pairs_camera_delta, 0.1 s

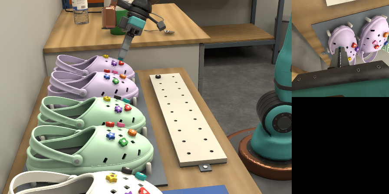R -77 -138 1180, -37 93 5, 22 15 -96, 4. Camera 446, -3 -91 -41

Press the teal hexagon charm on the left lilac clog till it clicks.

position x=-2 y=+17 z=+5 rotation rx=+0.1 ry=+0.1 rz=-0.3 grip=+3
